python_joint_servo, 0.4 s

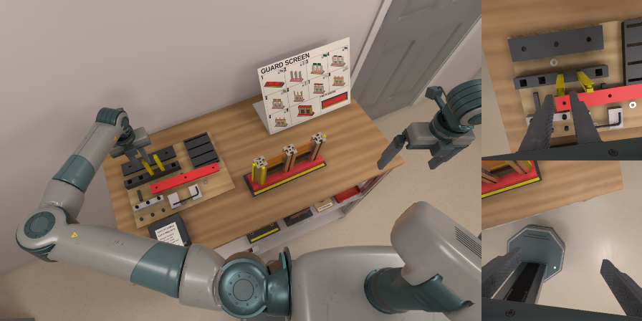R joints 108 47 -75 136 -60 100 -87, 380 -203 379, 0 0 -100, 0 -100 0, 128. L joints 108 81 -116 95 -88 81 37, 502 617 164, 0 0 -100, 41 -91 0, 26. Torso joints 792. Base. Camera 24 229 1084, 46 3 -89, 1 -100 -3
right.servo_j([1.887, 0.828, -1.302, 2.373, -1.053, 1.747, -1.516])
right.gripper.move(0.128)
left.servo_j([1.879, 1.416, -2.017, 1.652, -1.537, 1.420, 0.648])
left.gripper.move(0.026)
torso.move(0.792)
base.move(0.000, 0.000, 0.000)

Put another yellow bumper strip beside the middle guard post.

left.servo_j([1.816, 1.407, -2.032, 1.641, -1.546, 1.346, 0.648])
